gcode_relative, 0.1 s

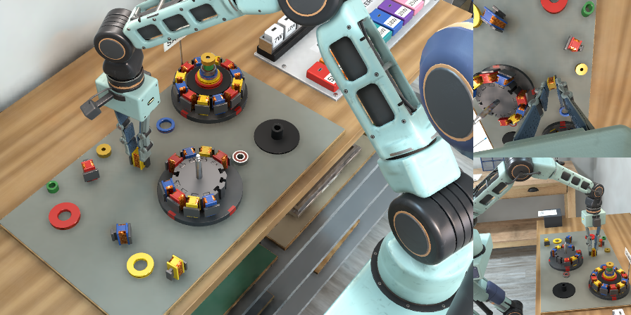R 594 69 66, 0 0 -100, 98 18 0, 19. Base. Camera -116 623 1106, 41 -49 -77, -77 -64 0

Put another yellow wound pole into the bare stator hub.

G91 G1 X-2.6 Y0.4 Z8.7 A0.0 B0.0 C0.7 S0.0
